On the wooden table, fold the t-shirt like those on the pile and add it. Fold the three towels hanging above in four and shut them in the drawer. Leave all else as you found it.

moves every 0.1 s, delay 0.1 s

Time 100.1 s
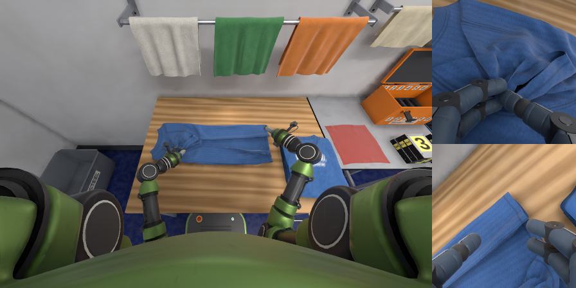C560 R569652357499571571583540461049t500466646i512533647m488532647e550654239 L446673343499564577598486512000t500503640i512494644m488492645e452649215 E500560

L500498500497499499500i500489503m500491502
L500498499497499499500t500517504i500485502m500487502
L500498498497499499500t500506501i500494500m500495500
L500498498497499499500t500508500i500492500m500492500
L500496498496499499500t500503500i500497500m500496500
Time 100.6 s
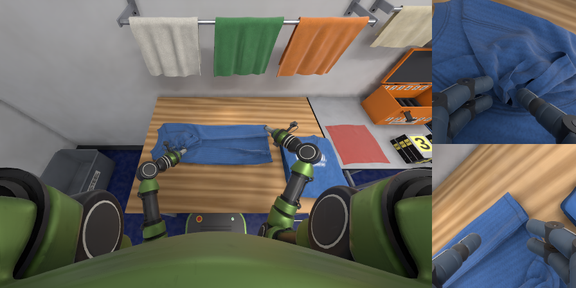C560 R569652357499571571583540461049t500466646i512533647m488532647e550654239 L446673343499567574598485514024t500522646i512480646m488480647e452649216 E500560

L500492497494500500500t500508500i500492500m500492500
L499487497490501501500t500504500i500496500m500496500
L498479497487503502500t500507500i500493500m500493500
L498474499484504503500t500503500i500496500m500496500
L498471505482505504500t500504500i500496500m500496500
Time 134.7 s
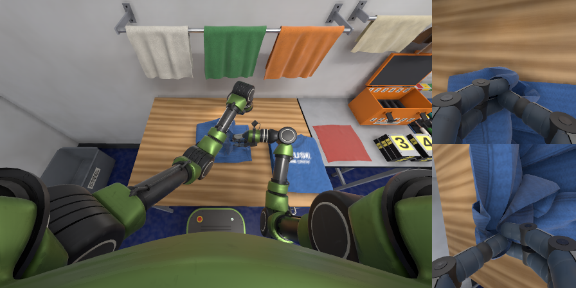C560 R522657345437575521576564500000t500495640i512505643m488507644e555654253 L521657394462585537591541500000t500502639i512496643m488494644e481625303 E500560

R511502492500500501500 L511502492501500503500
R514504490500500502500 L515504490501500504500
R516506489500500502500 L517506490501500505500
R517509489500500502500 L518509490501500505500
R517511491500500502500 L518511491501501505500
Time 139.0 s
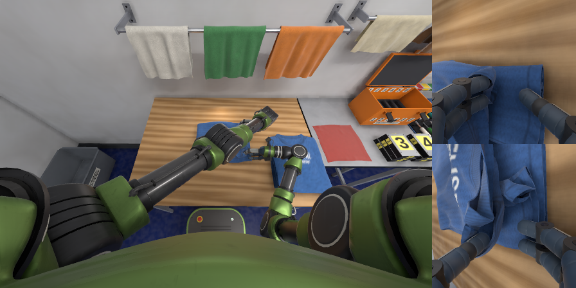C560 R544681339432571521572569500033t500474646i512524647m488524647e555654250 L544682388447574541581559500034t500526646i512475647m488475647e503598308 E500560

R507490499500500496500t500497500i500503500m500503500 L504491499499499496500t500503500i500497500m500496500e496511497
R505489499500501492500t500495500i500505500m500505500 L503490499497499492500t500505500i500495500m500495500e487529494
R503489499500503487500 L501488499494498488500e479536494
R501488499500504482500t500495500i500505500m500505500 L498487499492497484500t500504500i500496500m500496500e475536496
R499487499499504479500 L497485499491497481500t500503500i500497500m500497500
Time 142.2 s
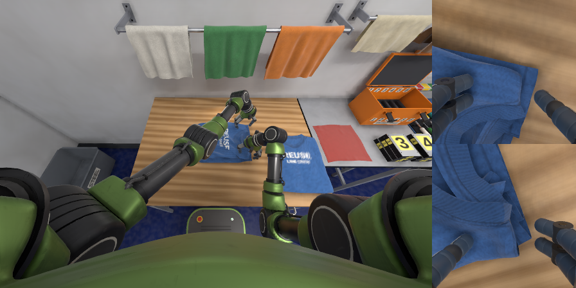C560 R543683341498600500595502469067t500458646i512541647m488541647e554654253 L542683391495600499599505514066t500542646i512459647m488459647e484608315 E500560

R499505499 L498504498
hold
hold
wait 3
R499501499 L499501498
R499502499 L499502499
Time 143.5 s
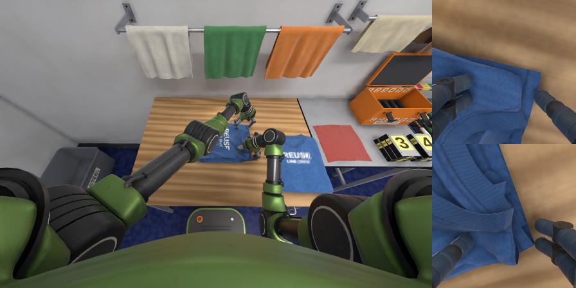C560 R543687341498600500595502469067t500457646i512541647m488541647e554654252 L542686392495600500599505514067t500542646i512458646m488458647e485604318 E500560

R499506499 L497507497e505477509
R499505500 L497507496e502492505
hold
Li500501501
hold
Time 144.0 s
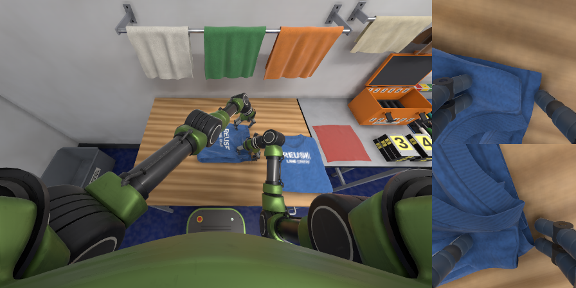C560 R543688341497600501595503469067t500457645i512541647m488541647e554654252 L542688392494600500599506514067t500542646i512458646m488458646e488596322 E500560

Li500501501
hold
Lm500501501
hold
Li500501502
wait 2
R500503499500500499500 L499507498502500501500i500501501e496525490
R500503499500500500500 L500506498506501504500e495545478
R500502499500500501500 L500505497509501506500
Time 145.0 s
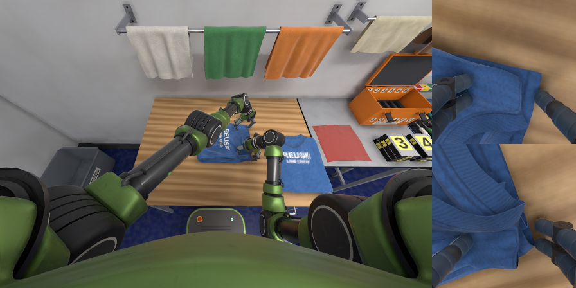C560 R543688341496600501595504469067t500457645i512541647m488541647e554654252 L542687392493600501599507514067t500542646i512458647m488458647e488596321 E500560

R500502499500500501500t500500501 L499504497508501505500i500502500m500501501
R499502499t500501501m500499500 L498504497i500501500
Rt500511499i500492499m500492499 L497504498t500488499i500509499m500509500
R497502499t500521496i500484498m500484498 L496504498501500500500t500476495i500517497m500518497
R497502500t500534491i500474495m500475495 L496503498t500465489i500528494m500529494
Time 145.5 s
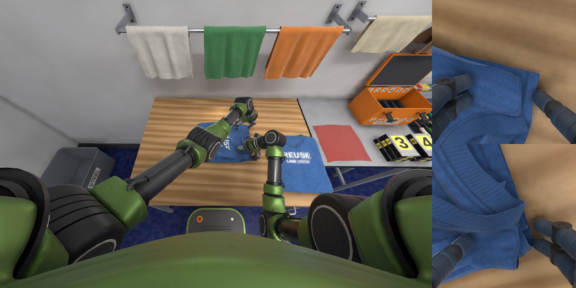C560 R543688341494600502595506469059t500461645i512538646m488537646e554654251 L542688392486599508598512514059t500536645i512460647m488460647e487609314 E500560

R497502500t500531490i500476494m500476494 L496503498500500500500t500472490i500526494m500528494
R497501500500500500500t500518495i500484497m500484497 L496503498t500486496i500518497m500519497
R497500500t500506499 L496502498500500501500t500497501i500508499m500509499
R497499500t500495504i500502502m500503503 L496502498t500505504i500500501m500501501
R497500500t500488506i500508503m500509504 L496502498500500501500t500512505i500494502m500495502
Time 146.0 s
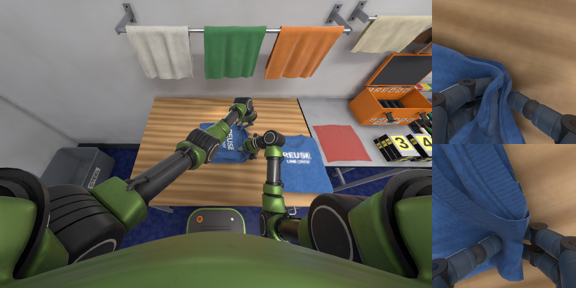C560 R542689341494600502595506469007t500490639i512515643m488513642e554654251 L541688391485599509598513514012t500512639i512483643m488482643e486611313 E500560

R496500500t500478506i500517503m500518504 L495502498t500520505i500485503m500486503
R496500500500500501500t500484505i500510503m500510503 L495502498500500501500t500514504i500489503m500490503
R496500500t500483503i500508501m500509501 L494502498500500501500t500512503i500488503m500488503
R496501500t500489502i500501500m500502500 L494502498t500502501i500494502m500493502
R496501501t500491502 L494502498499500502500t500499500i500495501m500494502
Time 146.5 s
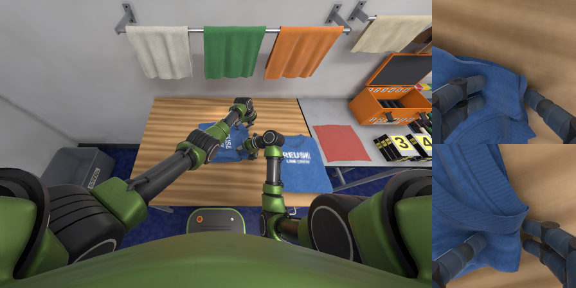C560 R540689341493600502595507469041t500471645i512529647m488528647e554654251 L540688391484598509598515514043t500531646i512471647m488472646e486611313 E500560

R496501501t500497501m500499500 Li500499500m500498501
R496501501501500501500t500511498i500493499m500492498 L495503498499500502500t500485496i500511498m500510498
R496502501t500504500i500496500m500496500 L495503498500500502500t500473490i500522494m500521494
R496502500t500505500 L495502498500500502500t500466484i500529490m500529490
R497501500t500511497i500492498m500492498 L496501497500500502500t500474487i500524491m500526491
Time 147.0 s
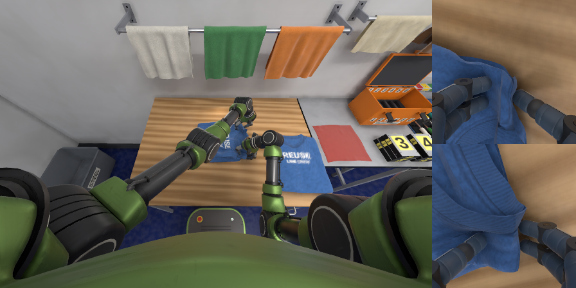C560 R539689342492600503595508469034t500473645i512524646m488524646e554654251 L538688391481598508597517514014t500513640i512482644m488481644e486610313 E500560

R497501500500500501500t500524491i500481494m500481494 L496501498500500502500t500487496i500516495m500516496
R497501500t500533483i500473489m500473489 L496501498500500502500t500495500i500512497m500510498
R497501500500500501500t500526487i500478491m500478491 L496501498499500503500t500499502i500508498m500506499
R497500500501500501500t500513495i500487496m500487496 L496502498499500503500t500500502i500506499m500504500
R497500500501500501500t500507499i500493499m500492499 L495502498499500504500t500502502i500504499m500502500
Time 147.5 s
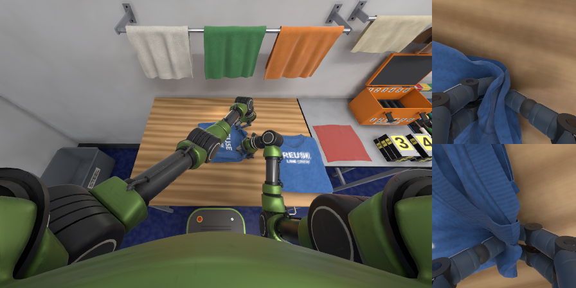C560 R538689342491600503595510469000t500494638i512509641m488509641e554654251 L537688391478597507597521514007t500510641i512485645m488486644e487610313 E500560

R497500500501500502500t500505500i500494499m500493499 Lt500499501i500505500m500504500
R496500500t500505500i500494499 L495502497500500503500t500495499i500507499m500506499
R496501500500500502500m500493498 L495502497500500503500t500491497i500510497m500508498
R496501500501500502500t500504499 L494502497t500483492i500517493m500515494
R496501500501500503500t500507497i500492497m500491497 Lt500480489i500519491m500517492
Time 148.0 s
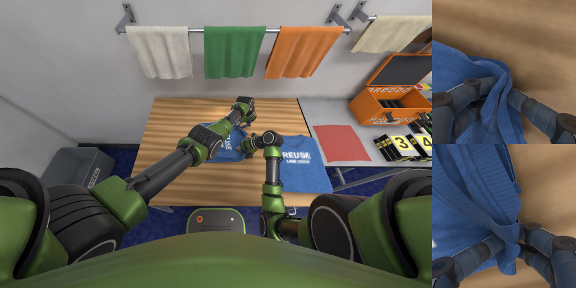C560 R537689343489599504594512469000t500493641i512509644m488509644e554654251 L536688391474596507596525514007t500511642i512486646m488488645e488607315 E500560

R496501500501500503500t500509497i500490497m500490497 L494503497t500478488i500521490m500519491
R496501500501500503500t500513494i500487495m500487494 L494503498499500501500t500477487i500522490m500520491
R496501500501500503500t500521488i500480491m500480490 L494503498t500476486i500523489m500521490
R496502500501500504500t500522486i500479489m500478489 L494503498t500475485
R496503500t500522486i500479489 L494504498500500501500m500521490
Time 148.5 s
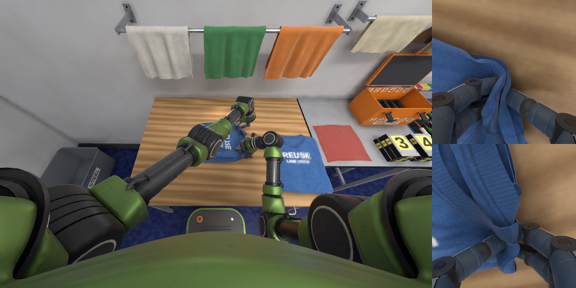C560 R536689343485599505594516469000t500494641i512508644m488508644e554654251 L535688391473596507596526514004t500510642i512488645m488489644e488607315 E500560

R496503500500500501500m500478489 L494505498
R496504501t500522486 L494505498500500502500
R495504501499500498500 L494505497
L494505497
hold
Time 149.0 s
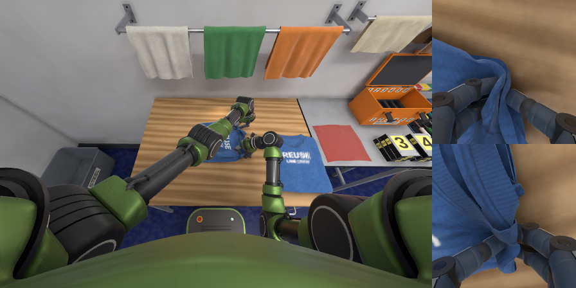C560 R535689344484599505594517469000t500494641i512508644m488508644e554655251 L534688391471595507595528514004t500510642i512487645m488489644e488606315 E500560

hold
R498504499500500500500 L496505498
hold
hold
hold
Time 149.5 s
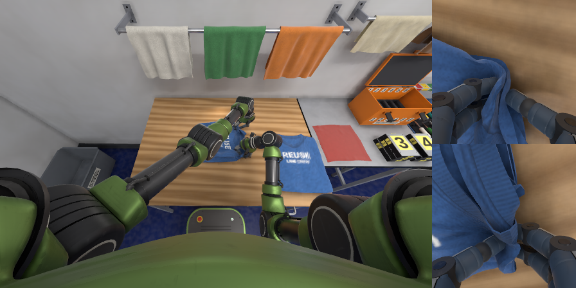C560 R535689344484599505594517469000t500494641i512508644m488508644e554654252 L534689391471595507595528514004t500510642i512487645m488489644e488607315 E500560

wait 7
R498500499500500497500 L496502498500500498500
R498496499500500493500 L496498497501500496500
R497490498500500488500 L495492497502499493500
R496484497500499484500 L495485496503499491500
R496479497500499483500 L494480496504499490500
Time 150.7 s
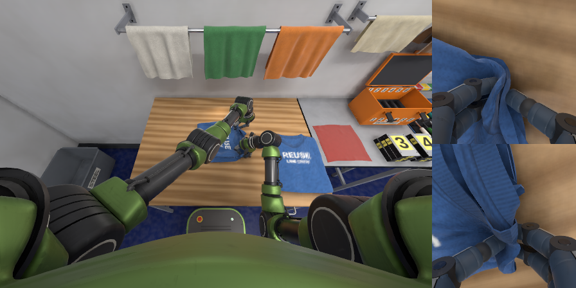C560 R535688343490599505595512469000t500494641i512508644m488508644e553654251 L534688390474596508596525514004t500510642i512488645m488489644e485612312 E500560

R496477496500499484500 L495477495504499490500
R496476496501499489500 L495476495503499490500i500523489
R496476496502499494500 L496476495502500491500
R497477496503499499500 L495476496501500492500
R496477496504499502500 L494476496501499493500
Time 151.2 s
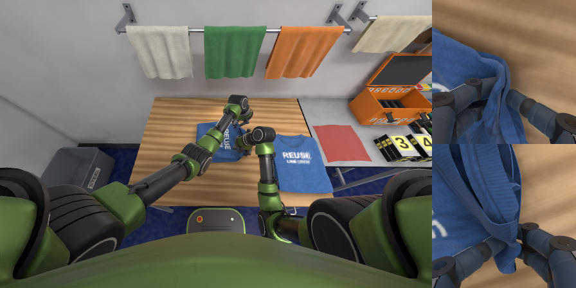C560 R534680342508600506595495471000t500494641i512507644m488508645e553654253 L533680389486598512598512516004t500510642i512488645m488489644e479624305 E500560

R496477495504499504500 L494476496501499493500
R495477495504499504500 L494477496501499494500m500521490
R495477495503499504500 L494477496501499494500
R495478495503499504500 L494477496501499494500
R495481496 L494480496
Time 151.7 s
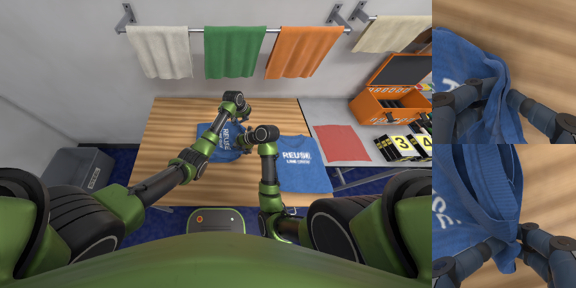C560 R533671341504599511596500472000t500494641i512507644m488508645e553654253 L531671388495599513598503517004t500510642i512488645m488490644e475628303 E500560

R496484496502500503500 L495484497500500496500
hold
R498494498501500501500 L498494498
hold
hold
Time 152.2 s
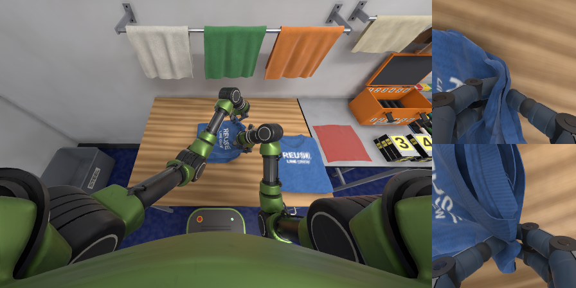C560 R532666340500599513596504472000t500494641i512507644m488508645e553654253 L530666387500599514598498517003t500510642i512488645m488490644e473630302 E500560

hold
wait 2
R496497498501500500500 L496497499
R492493497502499500500 L491494499501499500500
R485489496504499500500 L485489500
R480485494506498499500 L480485500502498499500
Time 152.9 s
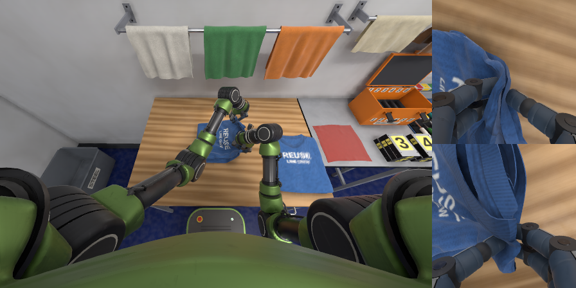C560 R530664339500599515596504473000t500494641i512507644m488508645e553654253 L529664387500599514598498518003t500510642i512488645m488490644e473630302 E500560

R477482493506498499500 L477482500502498499500
R476481493507498499500 L476481500502498499500
R479483494506498500500 L478483500502498500500
R483487495 L483486500
R489491497503499500500 L488491499501499500500
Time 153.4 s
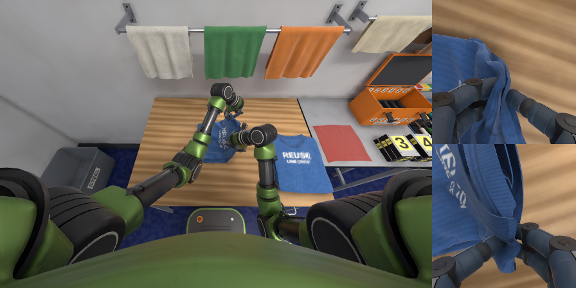C560 R522658338501597522597505475000t500494641i512507644m488508645e553654252 L521658388500599516598497520003t500510642i512488645m488490644e469632301 E500560

R494495498
hold
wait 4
R499498499 L500498499
R499494499e500495501 L500494499e500494501
R499488499e500489501 L500488499e500488501
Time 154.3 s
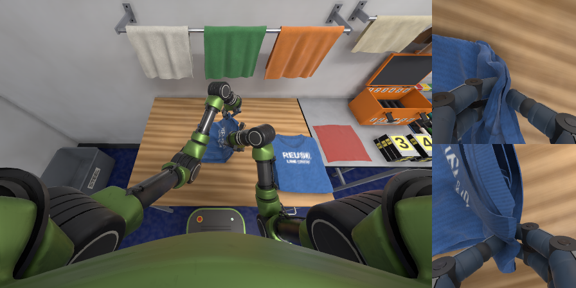C560 R520657337500597524597506476000t500494641i512507644m488508645e553654252 L519657388500599517598496521003t500510642i512488645m488490644e468633301 E500560

R500480499e500481501 L500480499e500480500
R500474498e500475502 L499474499e500475501
R500467498e499472504 L499467499e501471502
R499465499e499471505 L499465499e501469502
R499466499e499470504 L499466499e501469502
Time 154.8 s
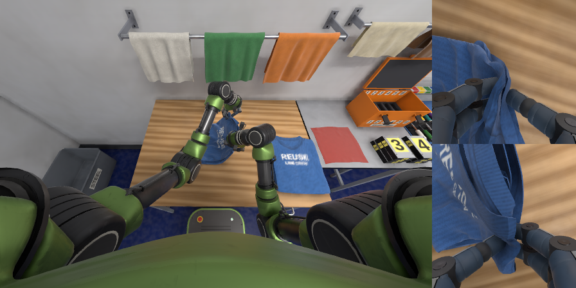C560 R520656337500597524597506476000t500494641i512507644m488508645e552654252 L519656388500599517598497520003t500510642i512488645m488490644e468633301 E500560

R499469499e500470502 L500468499e500469501
R500470499e500470501 L500469499e500470501
R500470499e500470501 L500469499e500470501
R500469499e500470502 L499469499e500470501
R499470499e500470501 L499470499e500470500
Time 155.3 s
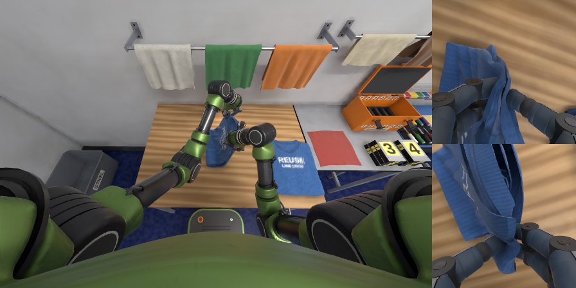C560 R520655337500597524597506476000t500494641i512507644m488508645e552654253 L519655388500599517598496521003t500510642i512488645m488490644e468632301 E500560

R499470499e500470501 L499470499e500470500
R499470498e500470501 L499470499e500470500
R499469498e500471501 L500469499e500470501
R500471498e500471501 L500471499e500471500
R500471499e500471501 L500471499e500471500
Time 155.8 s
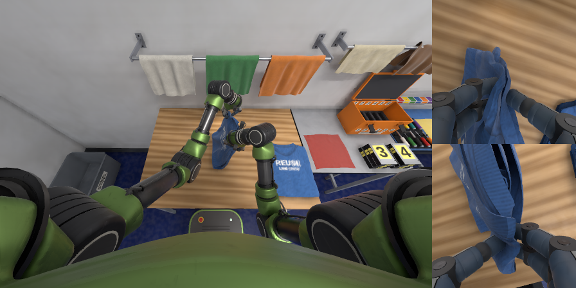C560 R520655337500597524597506476000t500494641i512507644m488508645e552654253 L519655388500599517598496521003t500509642i512488645m488490644e468632301 E500560

R500471499e500471501 L499471499e500471500
R499470499e500471501 L499470499e500470500
R499469499e500470501 L499469499e500470501
R499469499e500470501 L499469498e500470500
R499471498e500470500 L499470498e500470500
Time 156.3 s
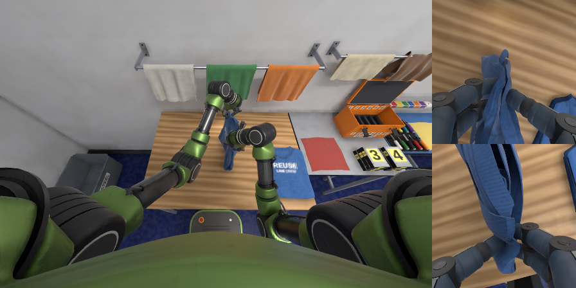C560 R520655337500597524597506476000t500494641i512507644m488508645e552654253 L519655388500599517598496521003t500509642i512488645m488490644e468632301 E500560

R499474498e501471498 L499474498e500471499
R499480498e501474496 L500480499e500475499
R500487499e501482498 L500487499e500482499
R500493499
hold
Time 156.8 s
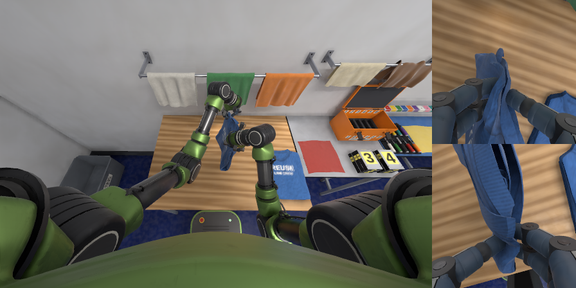C560 R520657337500597524597505476000t500494641i512507644m488508645e553654252 L519657388500599517598496521003t500509642i512488645m488490644e468633301 E500560

L499497499
hold
hold
hold
hold
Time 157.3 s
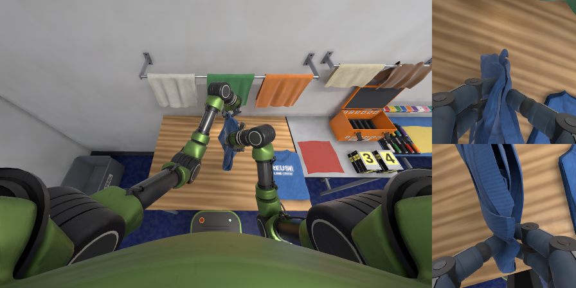C560 R520657337500597524597506476000t500494641i512507644m488508645e553654251 L519657387500599517598496521003t500509642i512488645m488490644e468633300 E500560

hold
hold
hold
hold
hold
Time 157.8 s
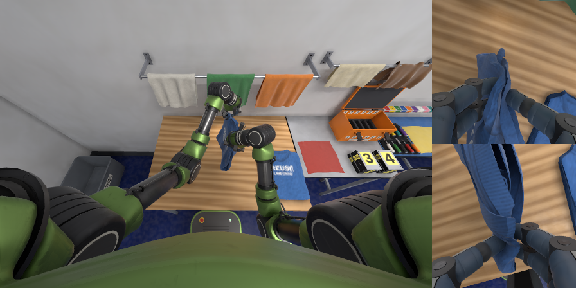C560 R520657337500597524597506476000t500494641i512507644m488508645e553654251 L519657387500599517598496521003t500509642i512488645m488490644e468633300 E500560

hold
hold
hold
hold
hold
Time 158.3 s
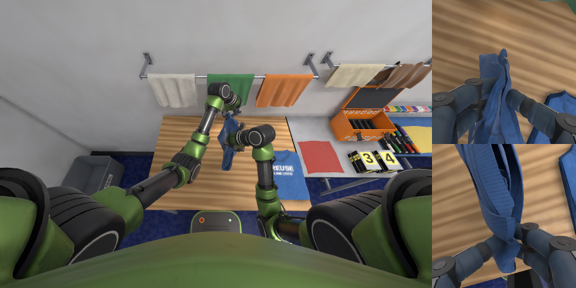C560 R520657337500597524597506476000t500494641i512507644m488508645e553654251 L519657387500599517598496521003t500509642i512488645m488490644e468633300 E500560

hold
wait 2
R499498498501498500500i500479489 L494498498501498500500
R498498497501497499500 L487498497501496499500
R497497495502494499500 L478497495500493499500
R496496494502492498500m500478488 L470496493500491498500
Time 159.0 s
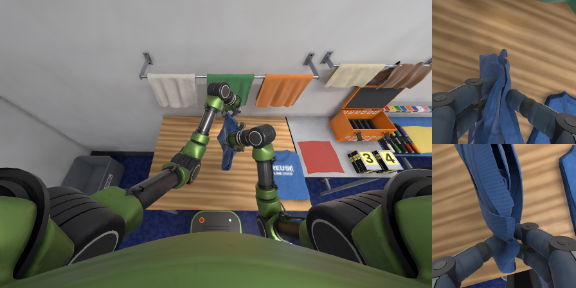C560 R520657337500597525597506477000t500494641i512507644m488508645e552654251 L517657387500598517598496522003t500509642i512488645m488490644e467633300 E500560

R495496493503491498500 L465496490500489498500
R495496493503490497500 L463496488500489498500
R494497493503491497500 L463497486500489498500i500523488
R495497493503490497500 L464497485500489498500
R494498493502491498500 L465498483500489498500
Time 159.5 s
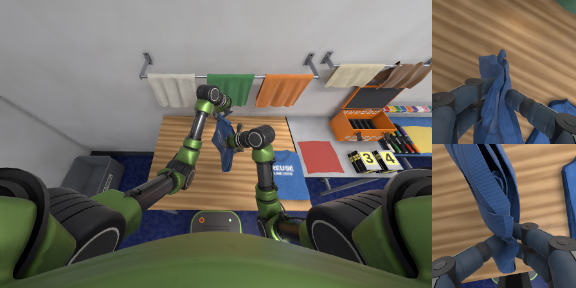C560 R519655335500596528599503489000t500494641i512507644m488508645e553654251 L505655384500598517594494534003t500509641i512488645m488489645e462639295 E500560

R494498493503491498500 L465498482500489499500m500522489
R494498492503490497500t500522486 L466498481500489499500
R494499491503490497500 L466499480500489499500
R494499491504490496500 L467499478500489498500
R494499491504491496500 L468499477500489498500
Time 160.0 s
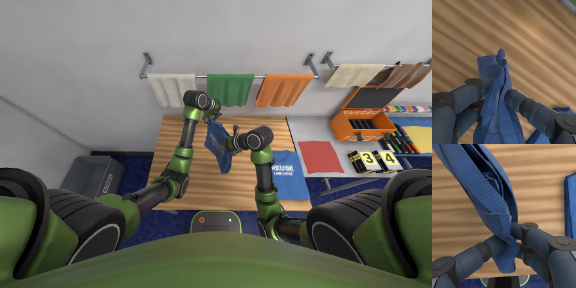C560 R517655333500595532600500502000t500494641i512507644m488508645e553654250 L492655378500598518588492548003t500509641i512488645m488489645e456644287 E500560

R494499491504491496500 L469499475500489498500
R494499491504491497500 L471499474500490499500
R494499491503491497500 L472500473500490499500
R493500491503491497500 L473499472500491499500
R493500492503491497500 L473499472500491499500
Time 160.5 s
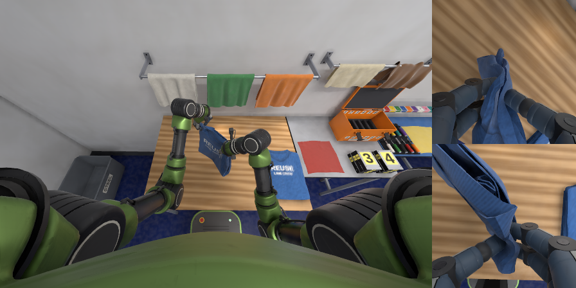C560 R515655330500593536599494513000t500494641i512507644m488508645e554655248 L481655369500598518580489559003t500508641i512488645m488489645e451649278 E500560

R493500493504492497500 L473499471500490498500
R493499494504492497500 L474499471500490498500
R492499494504491497500 L474500470500490498500
R491499496504491496500 L475499470500490499500
R490499497503491496500 L475500470500490499500
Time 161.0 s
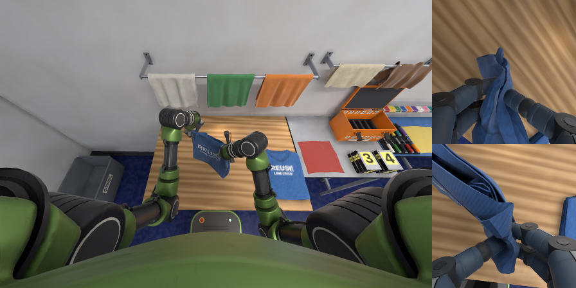C560 R512655328500591541596489524000t500494641i512507644m488508645e554655246 L470655358500598518571487569002t500508641i512488645m488489645e447652266 E500560

R490499498503492496500 L475499470500489499500
R490500499503493496500 L475499470500489498500
R489500499503493496500 L476499469500489498500
R488500499503493496500 L477499468500489498500
R487499499503492497500 L477499468499489498500
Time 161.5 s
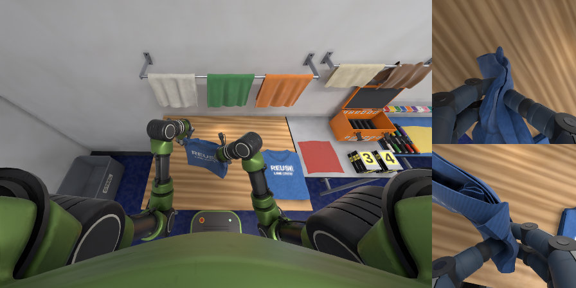C560 R508655328500590544593483534000t500494641i512507644m488508645e554655247 L461655347500598518561486578002t500508641i512488645m488489645e444654254 E500560

R486499499503492497500 L478499467499489499500
R485499500503492496500 L478499467499489499500
R485499500503492496500 L480500467500489499500
R487499500503493497500 L483500471500491499500
R490500500502495498500 L487500477500492499500
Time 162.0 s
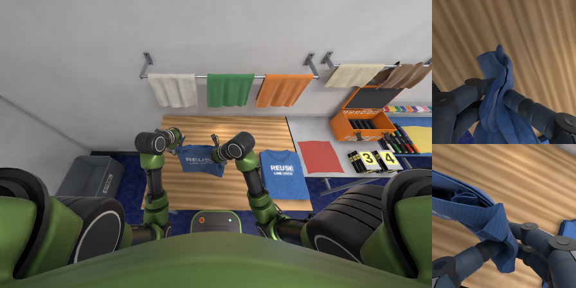C560 R502655329500588548588477542000t500494641i512507644m488508645e552654250 L452655335500598518548485586002t500507640i512488645m488489645e444654241 E500560

R493499500502497499500 L492499485
R497499500501498499500
L498499496
hold
hold
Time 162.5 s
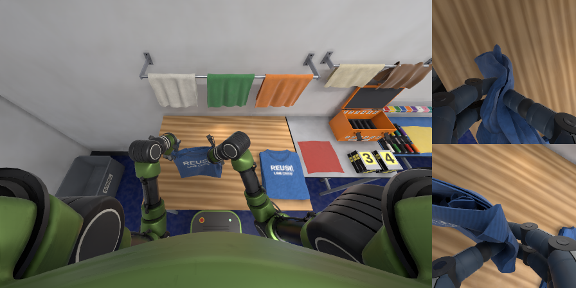C560 R500655329500587550585474546000t500494641i512507644m488507644e551654252 L449655329499598518542484589001t500507640i512488645m488489645e444654234 E500560

hold
hold
hold
hold
R501500498
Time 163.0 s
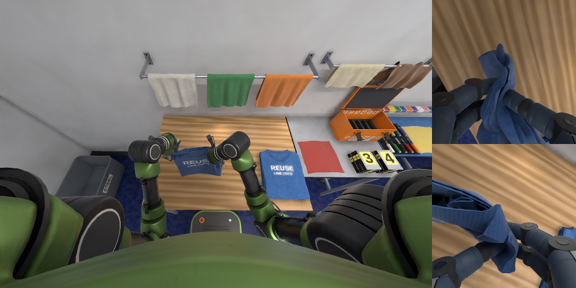C560 R500655329500587550585474546000t500494641i512507644m488507644e551654251 L449655329499598517542485589001t500507640i512488645m488489645e444654234 E500560

hold
hold
R501499499
hold
R501499499
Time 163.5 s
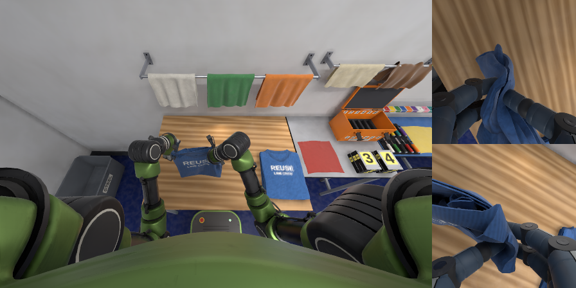C560 R500655329500587550585474546000t500494641i512507644m488507644e551654251 L449655329499598517542485589001t500507640i512488645m488489645e444654234 E500560

hold
hold
hold
hold
hold
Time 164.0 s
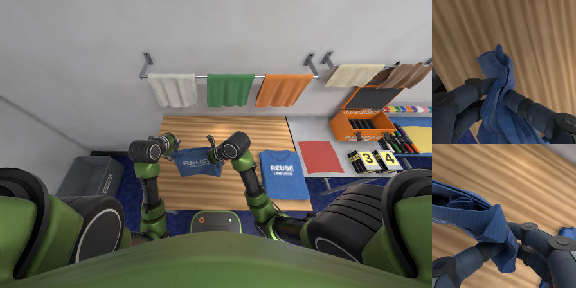C560 R500655329500587550585474546000t500494641i512507644m488507644e551654251 L449655329499598517542485589001t500507640i512488645m488489645e444654234 E500560

hold
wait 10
B499496500
B498489500
B496481500
B495474500
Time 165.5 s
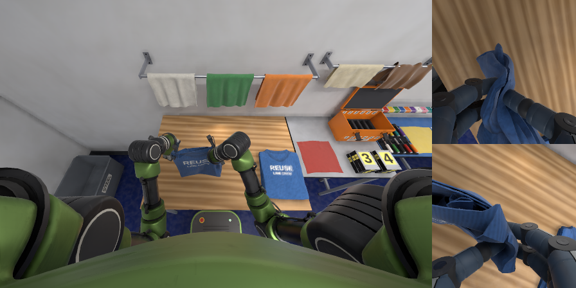C560 R501655329500587550585473546000t500494641i512507644m488507644e552654251 L449655329500598517542484589001t500507640i512488645m488489645e445654234 E500560

B493466500
B492459500
B490453500
B489448500
B488443500
